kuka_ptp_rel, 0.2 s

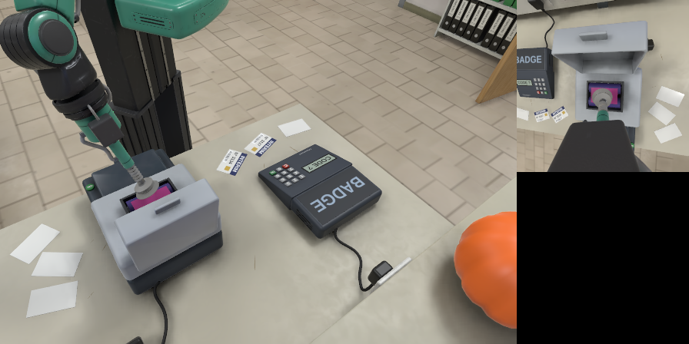R joints 77 43 7 82 24 48 -63, 264 -494 193, 31 2 -95, -47 -86 -17, 40. Torso joints 901. Camera 564 -784 659, -21 64 -74, 94 34 3

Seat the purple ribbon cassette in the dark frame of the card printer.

PTP_REL {A1 1.07, A2 -7.86, A3 1.21, A4 6.87, A5 2.38, A6 -3.11, A7 -3.87}
